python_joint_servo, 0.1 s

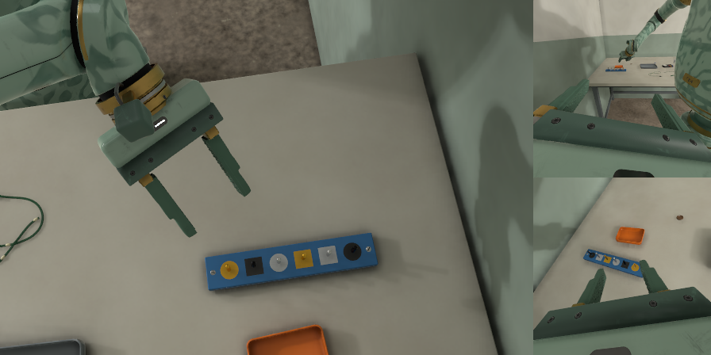R joints -38 80 -1 121 36 -96 153, 301 -577 116, 30 -72 -62, -92 -38 0, 60. L joints 10 32 -13 108 141 -90 117, 358 108 233, -7 -99 -8, -96 9 -26, 110. Torso joints 392. Camera 325 -744 658, 7 31 -95, 96 -27 -2
right.servo_j([-0.661, 1.404, -0.026, 2.109, 0.627, -1.678, 2.673])
right.gripper.move(0.060)
left.servo_j([0.166, 0.554, -0.221, 1.890, 2.460, -1.566, 2.042])
left.gripper.move(0.110)
torso.move(0.392)

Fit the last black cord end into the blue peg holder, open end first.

right.servo_j([-0.655, 1.399, -0.025, 2.114, 0.635, -1.694, 2.673])
left.servo_j([0.166, 0.553, -0.221, 1.888, 2.459, -1.566, 2.041])
